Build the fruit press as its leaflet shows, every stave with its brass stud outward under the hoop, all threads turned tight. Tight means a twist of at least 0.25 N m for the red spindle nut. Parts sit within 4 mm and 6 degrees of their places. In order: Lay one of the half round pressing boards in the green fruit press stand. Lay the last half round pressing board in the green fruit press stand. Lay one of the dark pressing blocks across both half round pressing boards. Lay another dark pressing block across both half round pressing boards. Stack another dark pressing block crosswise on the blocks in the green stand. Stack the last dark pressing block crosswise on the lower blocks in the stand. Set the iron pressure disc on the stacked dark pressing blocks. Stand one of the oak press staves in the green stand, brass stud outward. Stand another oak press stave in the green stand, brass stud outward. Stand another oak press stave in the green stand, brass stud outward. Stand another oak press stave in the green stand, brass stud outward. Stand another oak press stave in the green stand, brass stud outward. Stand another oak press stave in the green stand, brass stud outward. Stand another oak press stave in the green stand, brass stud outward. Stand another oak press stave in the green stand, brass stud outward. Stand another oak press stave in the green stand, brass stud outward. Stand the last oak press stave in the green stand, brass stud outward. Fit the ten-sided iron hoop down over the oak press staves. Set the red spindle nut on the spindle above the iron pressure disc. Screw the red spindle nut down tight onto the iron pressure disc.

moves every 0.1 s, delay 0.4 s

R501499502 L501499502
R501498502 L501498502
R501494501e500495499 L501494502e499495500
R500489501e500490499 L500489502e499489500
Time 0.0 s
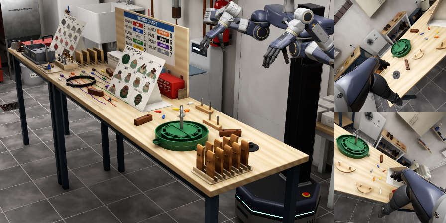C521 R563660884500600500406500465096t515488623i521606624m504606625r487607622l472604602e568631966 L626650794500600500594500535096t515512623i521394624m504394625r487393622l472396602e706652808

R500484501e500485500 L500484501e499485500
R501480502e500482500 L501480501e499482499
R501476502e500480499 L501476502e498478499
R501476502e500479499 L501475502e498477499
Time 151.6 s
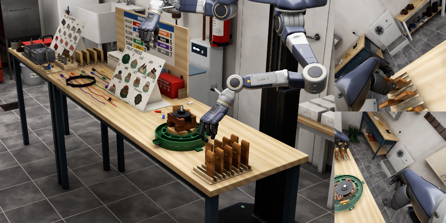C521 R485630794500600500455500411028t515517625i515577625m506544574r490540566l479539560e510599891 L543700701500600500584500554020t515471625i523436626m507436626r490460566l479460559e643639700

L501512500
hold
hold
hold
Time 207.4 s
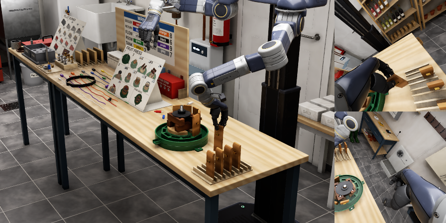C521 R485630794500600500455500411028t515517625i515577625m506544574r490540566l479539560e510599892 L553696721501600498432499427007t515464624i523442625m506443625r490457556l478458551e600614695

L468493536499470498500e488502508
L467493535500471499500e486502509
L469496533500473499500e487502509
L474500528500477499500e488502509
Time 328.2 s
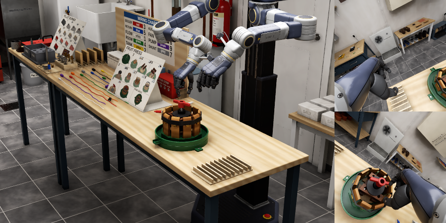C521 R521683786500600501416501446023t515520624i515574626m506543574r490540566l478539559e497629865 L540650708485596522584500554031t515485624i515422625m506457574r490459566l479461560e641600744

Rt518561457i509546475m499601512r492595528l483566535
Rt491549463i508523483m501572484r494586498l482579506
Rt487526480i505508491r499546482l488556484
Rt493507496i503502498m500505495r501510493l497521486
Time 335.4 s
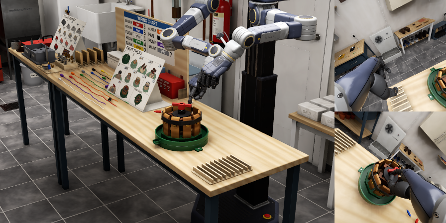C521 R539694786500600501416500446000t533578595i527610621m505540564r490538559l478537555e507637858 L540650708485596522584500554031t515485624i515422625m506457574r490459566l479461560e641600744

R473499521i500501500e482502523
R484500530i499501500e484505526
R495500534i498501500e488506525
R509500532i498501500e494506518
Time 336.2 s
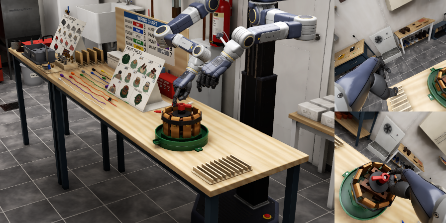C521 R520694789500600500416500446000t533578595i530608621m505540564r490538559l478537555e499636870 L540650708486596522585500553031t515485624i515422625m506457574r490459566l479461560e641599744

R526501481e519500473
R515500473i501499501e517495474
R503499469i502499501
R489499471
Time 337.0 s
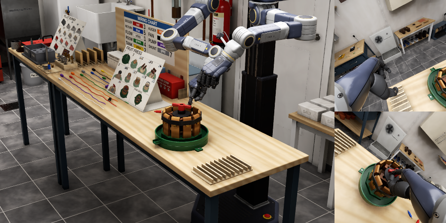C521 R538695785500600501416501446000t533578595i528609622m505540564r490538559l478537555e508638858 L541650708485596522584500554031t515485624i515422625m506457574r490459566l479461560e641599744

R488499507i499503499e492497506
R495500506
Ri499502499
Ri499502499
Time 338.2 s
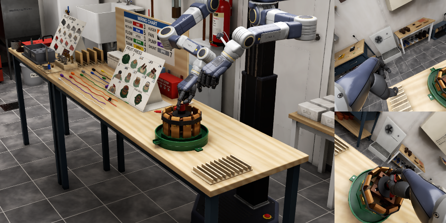C521 R525695780500600500416500446000t533578595i529611621m505540564r490538559l478537555e504636861 L540650708485596522584500554031t515485624i515422625m506457574r490459566l479461560e641599744

R497500506
R498500506
R498499507
R497499507
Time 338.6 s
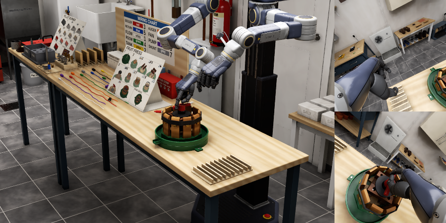C521 R523695781500600500416500446000t533578595i529610621m505540564r490538559l478537555e503636863 L540650708485596522584500553031t515485624i515422625m506457574r490459566l479461560e641599744

R497500507
R498500507
R499500507i498499500
R499500508
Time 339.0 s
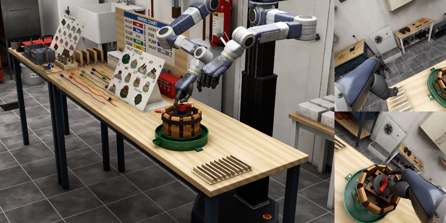C521 R522695783500600500416500446000t533578595i529610621m505540564r490538559l478537555e502637865 L540650708485596522584500553031t515485624i515422625m506457574r490459566l479461560e641600744

R499499508i497499500
R499499509
R499500509i496497501
R500500509i495497502
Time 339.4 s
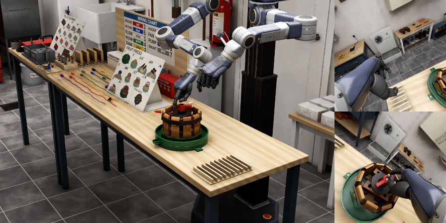C521 R521695785500600500416500445000t533578595i530611621m505540564r490538559l478537555e501637867 L540650708485596522584500554031t515485624i515422625m506457574r490459566l479461560e641600744

R500499510
R500499511
R501500511i493492503e499498501
R502500511i492490504
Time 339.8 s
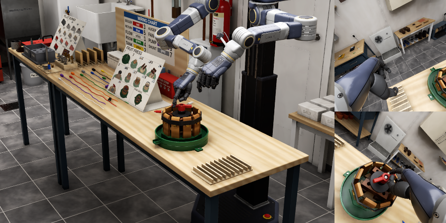C521 R521695787500600500417500445000t533578595i531613620m505540564r490538559l478537555e500638869 L540650708485596522584500553031t515485624i515422625m506457574r490459566l479461560e641599744

R500499502500500500500
R499500501500501500500i491489505
Ri492489504
Ri493488504
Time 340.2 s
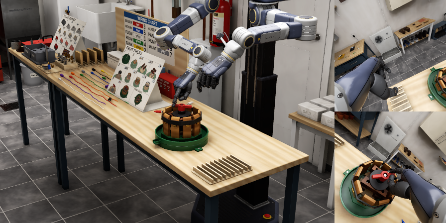C521 R521695789500600500417500444000t533578595i533618618m505540564r490538559l478537555e499638870 L540650707485596522584500554031t515485624i515422625m506457574r490459566l479461560e641599744

Ri493487505
hold
R500500506500503500500i493487505
R500501502501504500500i493485505
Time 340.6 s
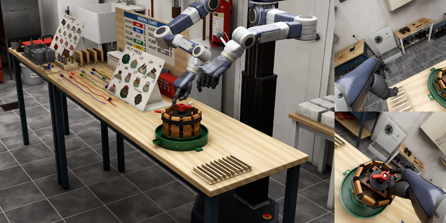C521 R521695789500600500417500444000t533578595i530615619m505540564r490538559l478537555e499637870 L540650708485596522584500553031t515485624i515422625m506457574r490459566l479461560e641599744

R501501496501505500500
R502495496501504500500i493486504
R502487498
R502473501
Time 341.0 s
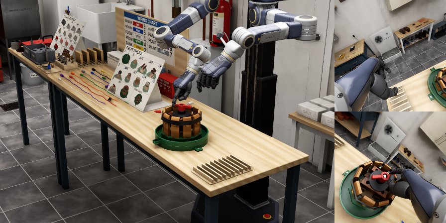C521 R520695788500600499417500444000t533578595i530613620m505540564r490538559l478537555e499637870 L540650708486596522584500553031t515485624i515422625m506457574r490459566l479461560e641599744

R504461506
R506458516500501500500i504506498e492487499
R509461526i506509497e490488504
R510466529i505510497e491492507
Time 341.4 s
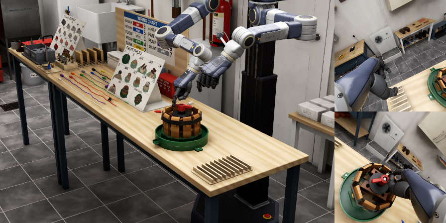C521 R520692786500600501415500448000t533578595i525605623m505540564r490538559l478537555e501636867 L540650708486596522584500553031t515485624i515422625m506457574r490459566l479461560e641599744

R509472529e493494506
R507480523i501503499
R506487515
R503493508
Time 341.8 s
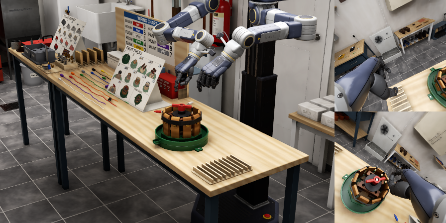C521 R523675792500600500414500449000t533578595i526604623m505540564r490538559l478537555e497631867 L540650708485596522584500554031t515485624i515422625m506457574r490459566l479461560e641599744

hold
hold
hold
hold
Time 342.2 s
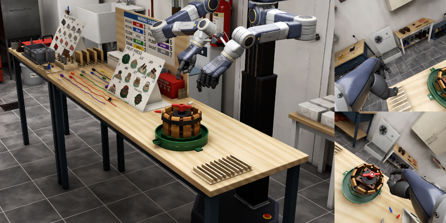C521 R526666802500600500414500449000t533578595i528610621m505540564r490538559l478537555e495630869 L540650708486596522584500553031t515485624i515422625m506457574r490459566l479461560e641600744

hold
hold
hold
hold
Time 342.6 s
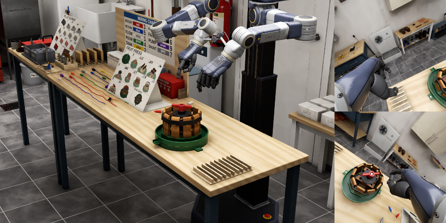C521 R526665802500600501414500449000t533578595i528610621m505540564r490538559l478537555e495630869 L540650708485596522584500554031t515485624i515422625m506457574r490459566l479461560e641600744

hold
hold
hold
hold
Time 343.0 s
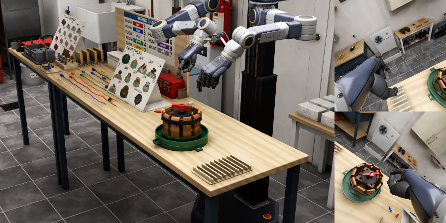C521 R526665802500600501414500449000t533578595i528610621m505540564r490538559l478537555e495630869 L540650708485596522584500553031t515485624i515422625m506457574r490459566l479461560e641600744

hold
hold
hold
hold
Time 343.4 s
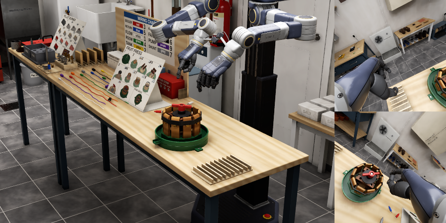C521 R526665802500600501414500449000t533578595i528610621m505540564r490538559l478537555e495630869 L540650708485596522584500553031t515485624i515422625m506457574r490459566l479461560e641600744

done
